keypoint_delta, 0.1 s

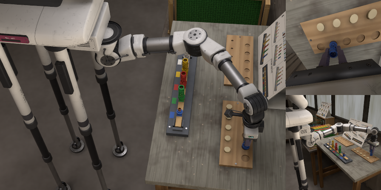R 298 1407 882, 0 100 0, 15 0 99, 23. Base. Camera 2352, -6 78 62, 100 7 0

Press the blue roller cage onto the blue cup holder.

R489467506502501511499501491
